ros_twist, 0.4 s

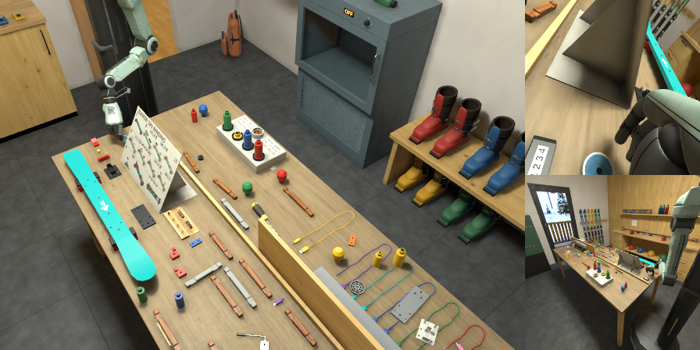R 299 -256 860, -1 0 -100, 90 -43 -1, 35, tips 20 19 135, 21 94 137, 8 53 90, -13 49 79. Base. Camera 2089 -805 2298, -54 45 -71, 64 77 0

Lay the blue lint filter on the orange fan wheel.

twist: {linear: {x: 0.001, y: 0.000, z: -0.005}, angular: {x: -0.01, y: 0.00, z: 0.01}}
gripper: {position: 0.035}
thumb: {thumb_x: 0.000, thumb_y: 0.000, thumb_z: 0.000}
index: {index_x: 0.000, index_y: 0.000, index_z: 0.000}
middle: {middle_x: 0.000, middle_y: 0.000, middle_z: 0.000}
ring: {ring_x: 0.000, ring_y: 0.000, ring_z: 0.000}
cmd_vel: {linear: {x: 0.000, y: 0.000}, angular: {z: 0.000}}
